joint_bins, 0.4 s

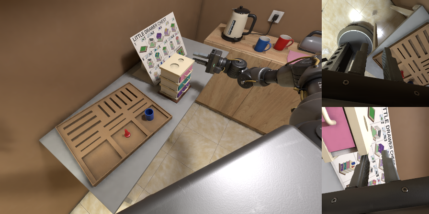R joints 67 66 -111 72 44 28 4, 648 -475 200, 80 60 -1, 1 1 100, 23. L joints 151 52 -134 125 -78 32 -147, 399 384 348, 0 0 -100, 87 -50 0, 26. Torso joints 823. Base. Camera 119 -32 641, 55 -26 -79, -42 -91 0

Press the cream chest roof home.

126 125 129 129 128 124 125 53 128 127 128 128 128 128 128 60 128 128 128 128
